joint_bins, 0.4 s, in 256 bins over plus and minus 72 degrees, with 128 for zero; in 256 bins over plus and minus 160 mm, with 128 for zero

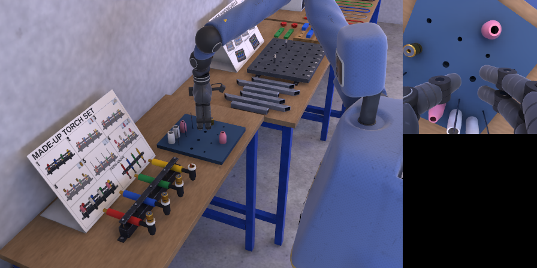R joints 134 36 -125 119 -67 27 46, 660 -193 78, 0 1 -100, -53 85 1, 22, tips 0 -23 177, 15 22 178, -15 22 178. Torso joints 506. Base. Camera -79 963 998, 45 -68 -58, -86 -52 -5

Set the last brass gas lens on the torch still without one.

130 136 118 123 127 126 72 38 128 128 128 128 128 128 128 128 128 128 128 128 128
